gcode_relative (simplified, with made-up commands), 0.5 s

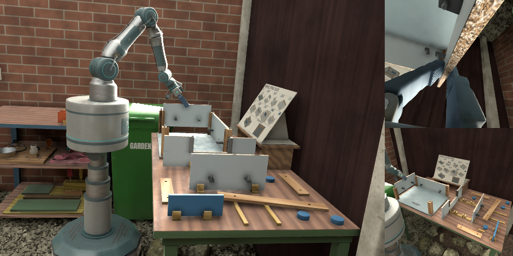R 489 337 965, 63 11 -77, -17 99 0, 11. Base. Camera 586 -1770 1312, -2 97 -23, 100 4 7

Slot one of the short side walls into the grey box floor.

G91 G1 X0.0 Y0.3 Z-41.3 A0.0 B0.0 C0.0 S0.5
